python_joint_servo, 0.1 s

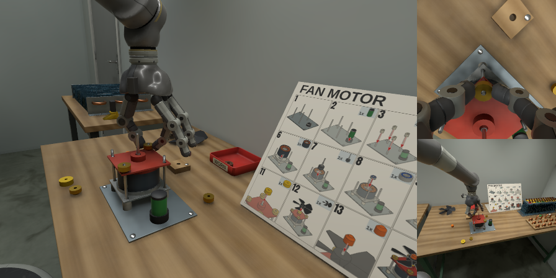R joints 23 29 -23 96 -5 65 -13, 496 -375 910, 3 -3 -100, 57 -82 4, 17, tips 0 -25 176, 30 95 176, 0 15 178, -30 97 175. Torso joints 658. Camera 223 -852 1111, 66 67 -33, 73 -69 5
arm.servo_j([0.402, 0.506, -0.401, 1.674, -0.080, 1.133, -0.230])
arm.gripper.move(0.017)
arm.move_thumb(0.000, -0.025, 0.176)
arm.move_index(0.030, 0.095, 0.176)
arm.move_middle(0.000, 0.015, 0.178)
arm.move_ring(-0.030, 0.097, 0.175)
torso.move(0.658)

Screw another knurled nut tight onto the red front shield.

arm.servo_j([0.373, 0.512, -0.437, 1.671, -0.079, 1.140, -0.110])
arm.gripper.move(0.002)
arm.move_thumb(0.000, -0.004, 0.167)
arm.move_index(0.030, 0.094, 0.176)
arm.move_middle(0.000, -0.017, 0.160)
arm.move_ring(-0.030, 0.095, 0.176)
